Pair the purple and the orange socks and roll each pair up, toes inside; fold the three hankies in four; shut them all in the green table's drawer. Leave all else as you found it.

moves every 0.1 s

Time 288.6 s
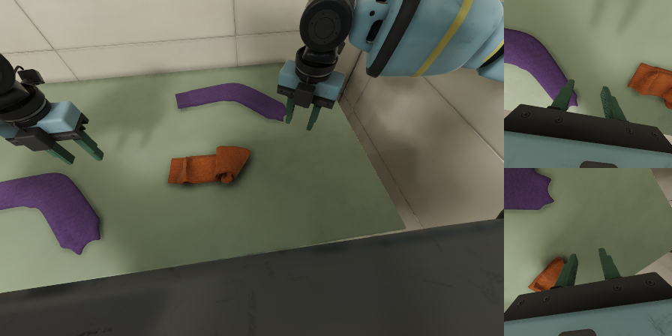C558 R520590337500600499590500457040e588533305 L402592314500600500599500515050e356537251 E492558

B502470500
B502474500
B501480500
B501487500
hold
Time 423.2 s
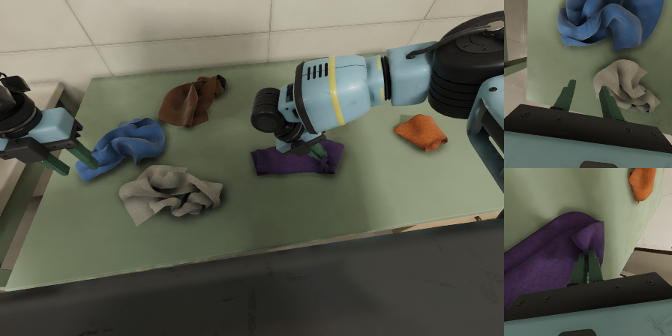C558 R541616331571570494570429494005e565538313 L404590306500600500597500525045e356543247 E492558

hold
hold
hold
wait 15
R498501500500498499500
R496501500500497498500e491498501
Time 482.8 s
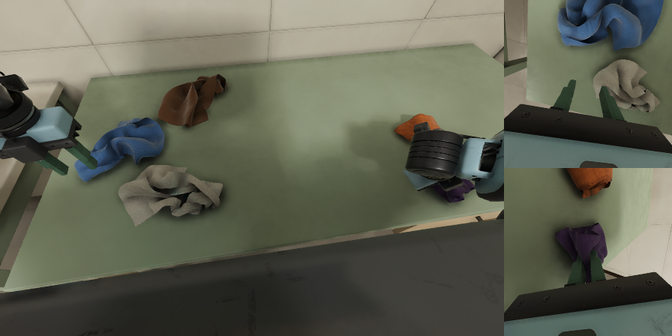C558 R612613312570570515568428516011e632546264 L404589306500600500597500525045e356543247 E492558

hold
hold
hold
hold
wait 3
R502493502501500496500
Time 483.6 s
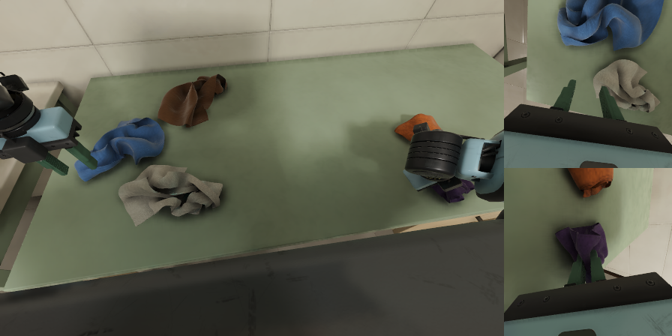C558 R612613312571569515568428515011e632546264 L404589306500600500597500525045e356543247 E492558

R504486504502500493500
R505484505502500493500
R505484504502500493500
R505485504502501491500
R504487504502501490500e496494511
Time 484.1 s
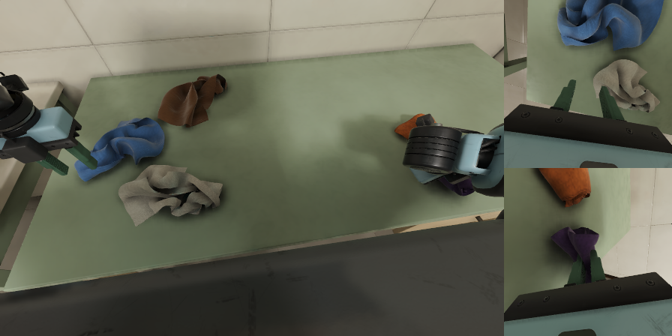C558 R614605315579558517557419512010e631546266 L404589306500600500597500525045e356543247 E492558

R504489503502501490500e493482517
R504489503502501491500e492476518
R504489503502502492500e491475518
R504490503502502491500e488476520
R504490502502502491500e487479519
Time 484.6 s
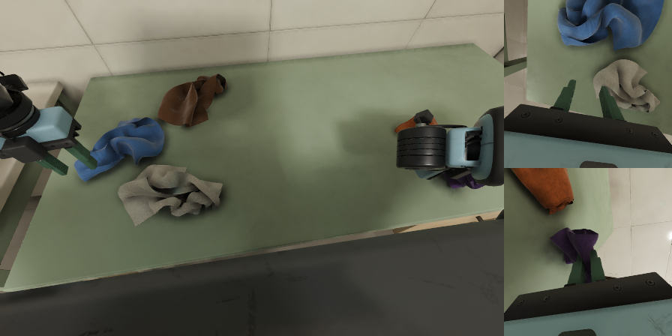C558 R616600317588545517544410508010e626535275 L404589306500600500597500525045e356543247 E492558

R503494501501501494500e491487512
R501498500
hold
hold
hold
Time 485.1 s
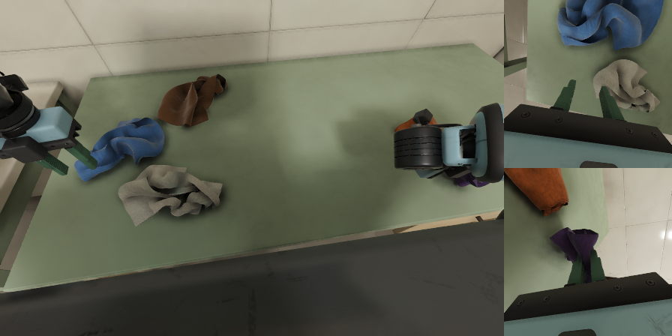C558 R617598317589542517541409508010e624532278 L404589306500600500597500525045e356543247 E492558

hold
hold
hold
hold
hold
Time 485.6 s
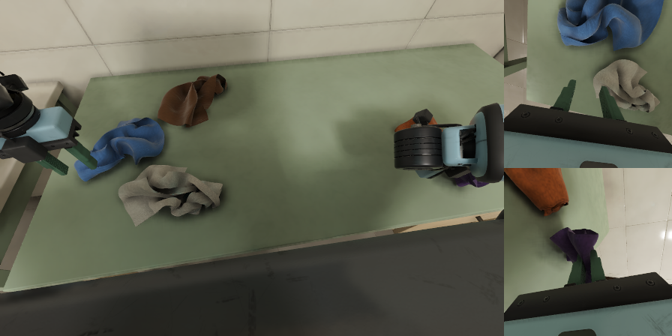C558 R617599317589542517541409508010e624532278 L404589306500600500597500525045e356543247 E492558

hold
hold
hold
hold
hold
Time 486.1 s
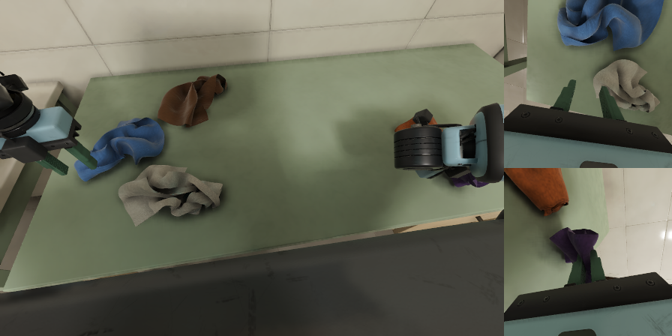C558 R617599317589542517541409508010e624532278 L404589306500600500597500525045e356543247 E492558

hold
hold
hold
hold
hold
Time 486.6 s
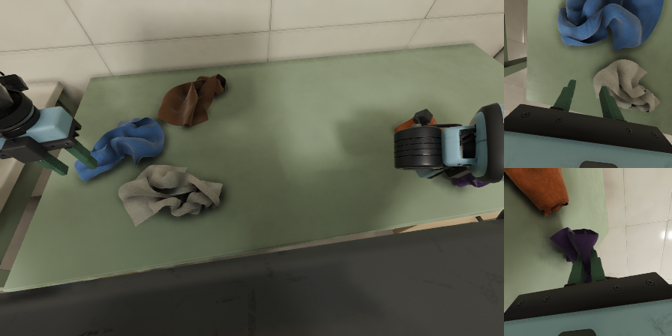C558 R617599317589542517541409508010e624532278 L404589306500600500597500525045e356543247 E492558

hold
hold
hold
hold
hold
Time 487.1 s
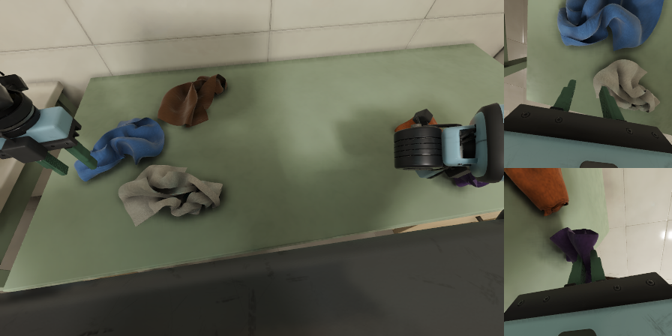C558 R617599317589542517541409508010e624532278 L404589306500600500597500525045e356543247 E492558

hold
hold
hold
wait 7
R501507501
R501514501e499509503
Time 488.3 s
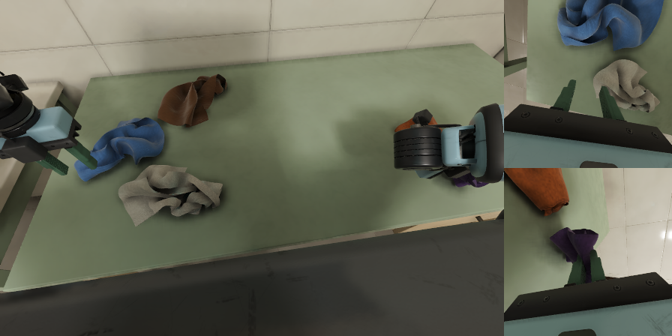C558 R617600317589542517541409508010e624532278 L404589306500600500597500525045e356543247 E492558

R501515502500500500500e498513503
R500514501e499507503
R500512501e499505503
R499510500500500500500e499507502
R496508499500500501500e500506501
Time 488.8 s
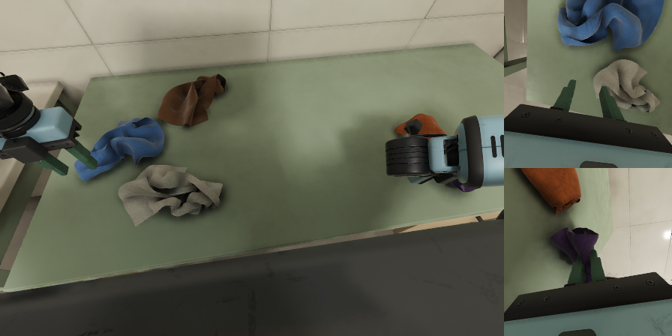C558 R617607317589543516542410508010e623537280 L404589306500600500597500525045e356543247 E492558

R493507498500500502500e500505501
R489506498499500503500
R487505497499500503500
R487504497499500504500
R488503496499500505500
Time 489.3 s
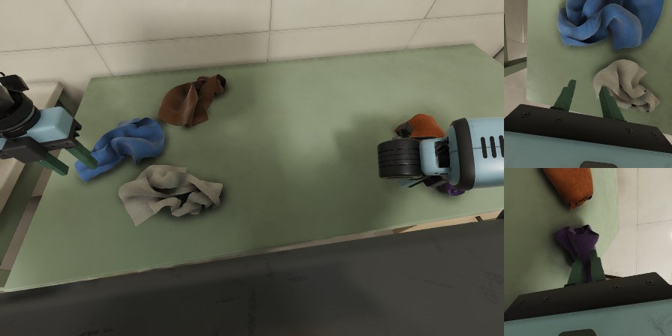C558 R612610316587547516547412509010e622539281 L404589306500600500597500525045e356543247 E492558

R489502497500499505500
R489503497499499505500
R489503497499499505500
R490503498499499505500
R491504497499499506500
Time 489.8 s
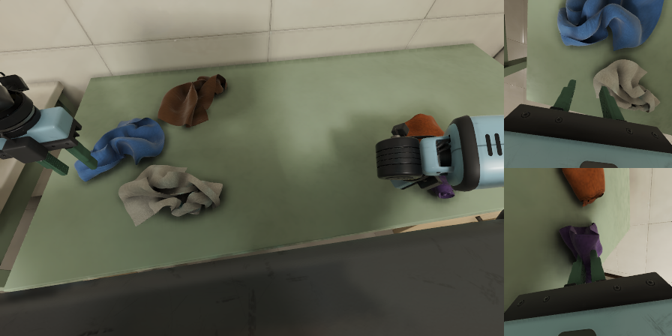C558 R605611314581557516556418511010e622540281 L404589306500600500597500525045e356543247 E492558

R491504497498499507500
R491504497498499508500
R492504497498499508500
R495503497499499505500
hold
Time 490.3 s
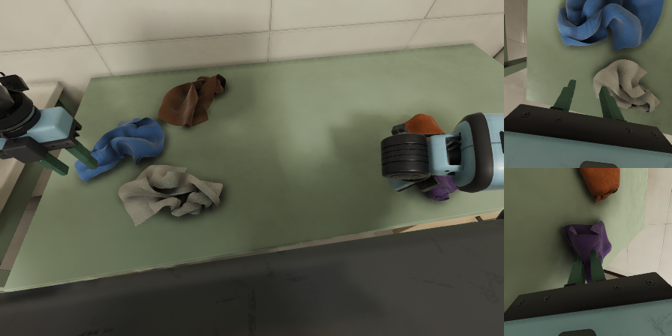C558 R601613313573567516565425514010e624539279 L404589306500600500597500525045e356543247 E492558

hold
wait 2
R503499501500500500510
R505498501500500500518
R504497501
R501496500
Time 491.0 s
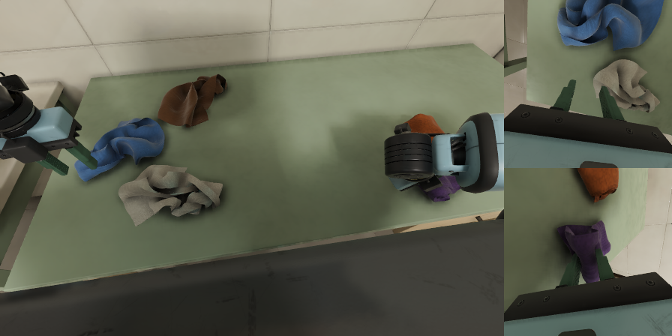C558 R602613313573567516565426514028e625539278 L404589306500600500597500525045e356543247 E492558

R497493499
R493491498
R488488498e494493508
R485486497
R485485497
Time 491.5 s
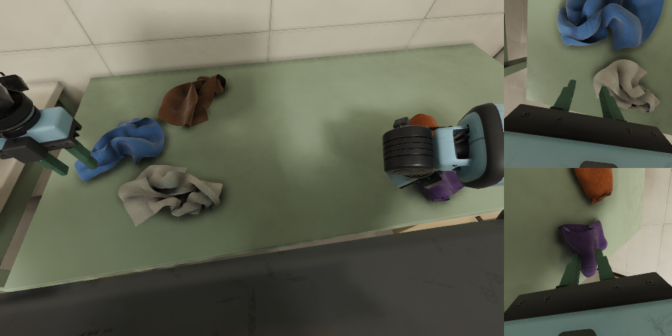C558 R598607312573567516565426514028e623537280 L404589306500600500597500525045e356543247 E492558

R487486496500500501505
R489488497498500507500
R491490497497500512505
R492491496497500515500
R492491496496500515505
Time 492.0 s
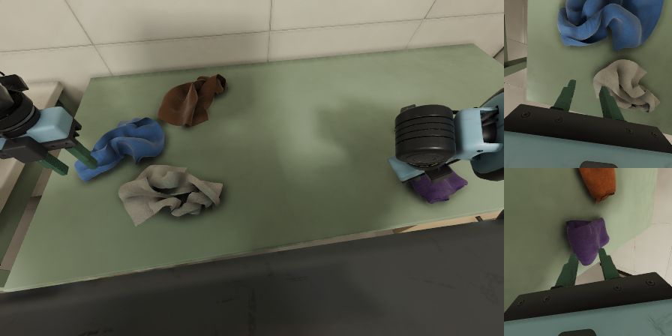C558 R592601310562577514576437516039e626534276 L404589306500600500597500525045e356543247 E492558

R492491495496500515500
R492491495496500515506
R493491495497500515500
R493491495497500515505
R494492494496499515500
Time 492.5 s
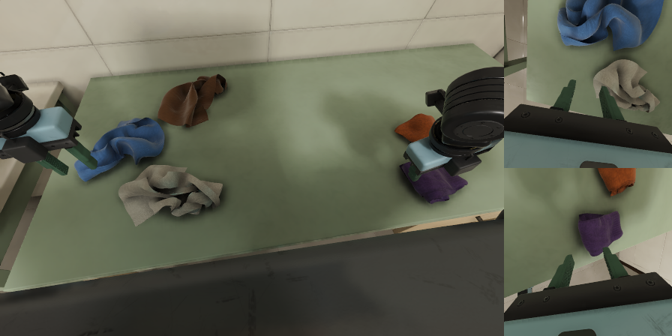C558 R588596308538592509590462519055e632534264 L404589306500600500597500525045e356543247 E492558

R495492494496500515505
R496491494496500515500
R497492495497500514500
R498495496498500509500
hold
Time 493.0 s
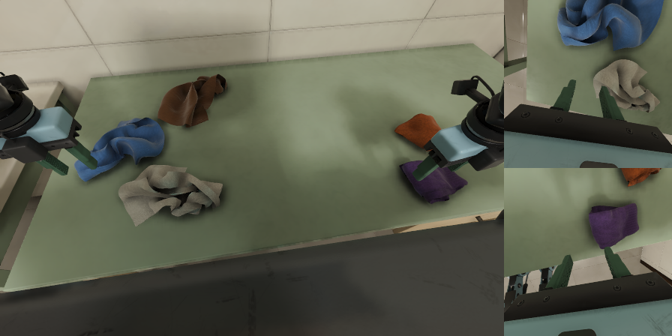C558 R585592305514599503597486521060e636537254 L404589306500600500597500525045e356543247 E492558

hold
R500500501500500500500
hold
L501501500500499500500
L503504498500493500500
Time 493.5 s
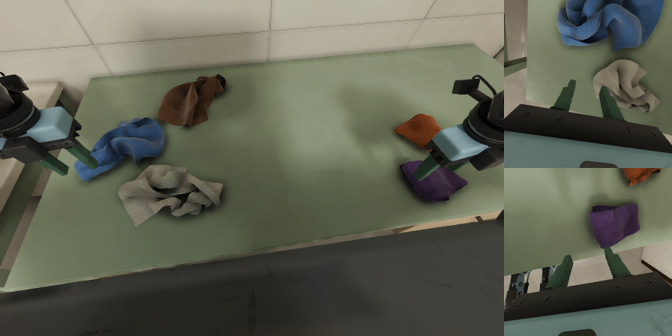C558 R585591305513599503597486521060e636537253 L404589306500600500597500525045e356543247 E492558

L506508495500487500500
L508510494500484500500
L508510494500483500497
L508510494500483500500
L508510494500484499500
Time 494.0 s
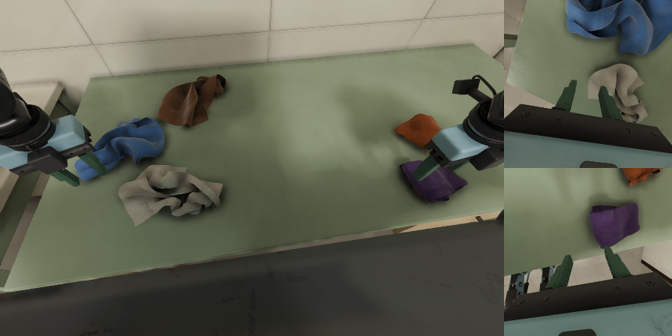C558 R585591305513599503597486521060e636537253 L408594303499600500586501551042e356545247 E492558

L508510494500484499500
L508509494500484500500
L508509495500484500500
L508510495500483500497
L508510494500483500500
